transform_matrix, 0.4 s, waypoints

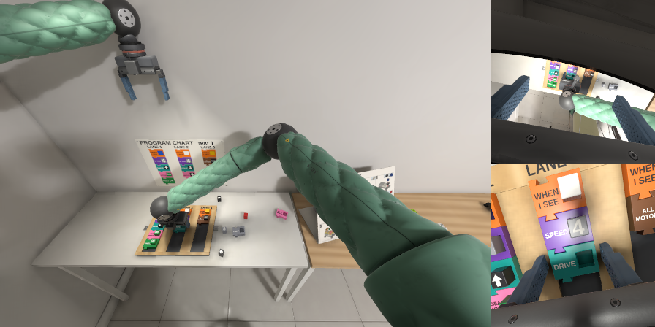R 573 322 28, 21 0 -98, 0 -100 0, 69. L 756 352 575, 0 0 -100, 0 -100 0, 110. Camera 151 8 760, 77 0 -63, 0 -100 1
right matrix: 0.977 0.003 0.215 0.573 0.003 -1.000 0.000 0.322 0.215 0.001 -0.977 0.028; gripper: 0.069
left matrix: 1.000 0.000 -0.002 0.756 0.000 -1.000 0.000 0.352 -0.002 0.000 -1.000 0.575; gripper: 0.110

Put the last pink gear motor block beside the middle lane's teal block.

right matrix: 0.977 0.003 0.215 0.573 0.003 -1.000 0.000 0.322 0.215 0.001 -0.977 0.036; gripper: 0.070
left matrix: 1.000 0.000 -0.001 0.756 0.000 -1.000 0.000 0.351 -0.001 0.000 -1.000 0.575
